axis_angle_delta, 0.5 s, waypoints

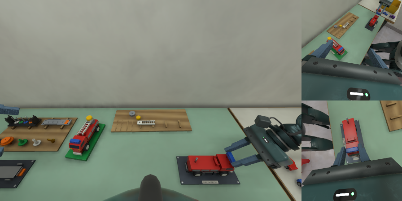R 305 -269 110, 1 63 -78, 100 0 1, 37. L 290 335 278, 38 -73 -57, -90 -42 -6, 110. Base. Head 0 40. Camera 114 0 509, 77 0 -64, 0 -100 0

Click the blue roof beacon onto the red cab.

right position: 0.1 -0.1 -1.4; rotation: 0.00 1.00 0.00 0.5; gripper: 2.7
base: 0.0 0.0 0.0
head: 0.1 0.0
